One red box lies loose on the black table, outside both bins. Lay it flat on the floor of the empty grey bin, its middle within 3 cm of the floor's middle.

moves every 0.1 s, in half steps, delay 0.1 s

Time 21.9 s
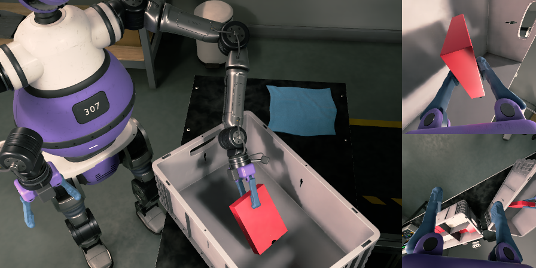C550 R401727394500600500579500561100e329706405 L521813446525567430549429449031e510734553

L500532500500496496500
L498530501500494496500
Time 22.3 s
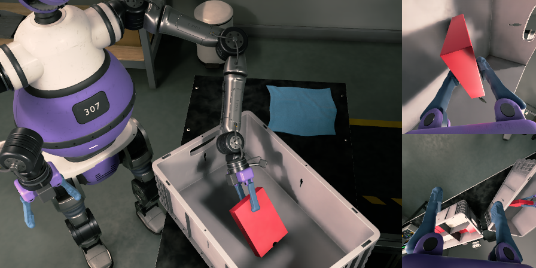C550 R401727394500600500579500561100e329706405 L521818446529567432548428450031e509739552

L492516508503500501526
L488524514507500506500
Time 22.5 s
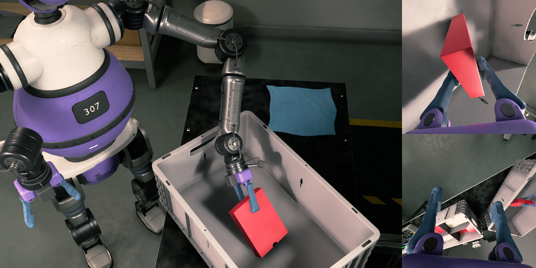C550 R401727394500600500579500561100e329706405 L520820447530567432548428450031e508740552

L485534517508500508540
L487542516508498508540
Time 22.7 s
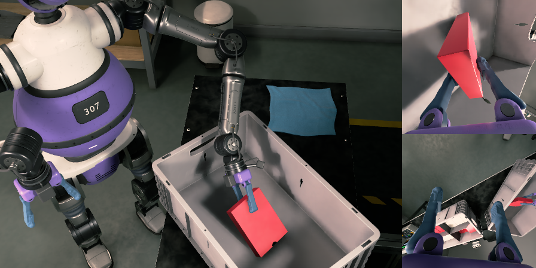C550 R401727395500600500579500561100e329706405 L519822448529569434550430449034e508741552

L488540512508498508540
L490538508506500508521
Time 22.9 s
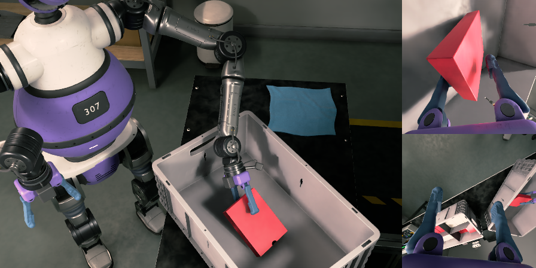C550 R401727394500600500579500561100e329706405 L518827450527572436552433447078e507742552

L495534504506500508519
L498528501507500506500
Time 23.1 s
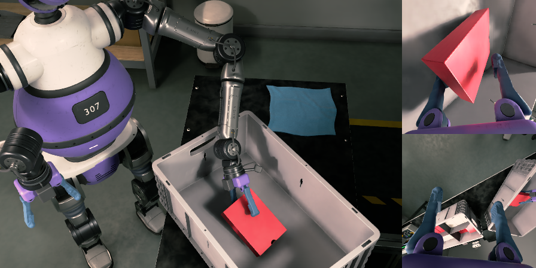C550 R401727394500600500579500561100e329706405 L517831451525574437554436446092e507743550

L500522500
L502512499501500502500
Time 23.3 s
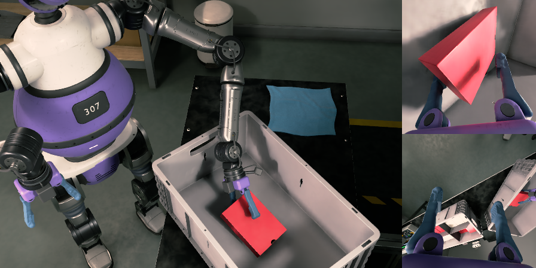C550 R401727394500600500579500561100e329706405 L517834451524576439555438444100e506744548

L500504500501500502500
hold
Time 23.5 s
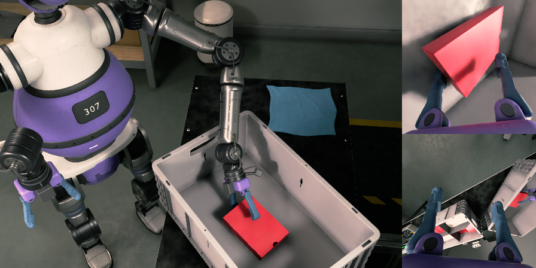C550 R401727394500600500579500561100e329706405 L517835451523576439555438444100e506744548

hold
L487504510508500508500
